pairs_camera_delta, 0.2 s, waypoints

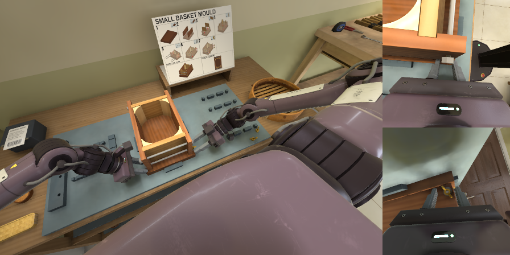R 17 81 631, -79 57 22, 30 67 -68, 46. L -195 158 579, 46 32 83, 40 76 -51, 30. Base. Head -35 56. Camera 639, 0 -56 -83

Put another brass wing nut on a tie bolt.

R: position x=+17 y=-9 z=-1 | L: position x=-8 y=+1 z=-5 rotation rx=-0.1 ry=+0.0 rz=+0.1 | base forward=+0 left=+0 turn_left=+0.0 | head pan=+0.2 tilt=+0.0
